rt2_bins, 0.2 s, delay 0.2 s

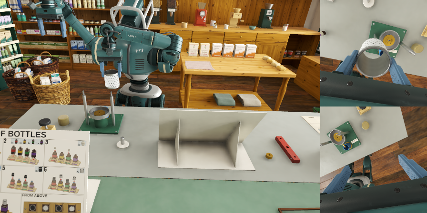R 373 -303 464, 0 0 -100, 0 -100 0, 110. L 421 16 304, 0 1 -100, 23 -97 -1, 68. Base. Camera 1364 476 688, -86 -19 -47, -24 97 3

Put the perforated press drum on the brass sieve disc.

0 128 128 128 128 128 128 0 133 110 110 128 128 128 119 128 128 128
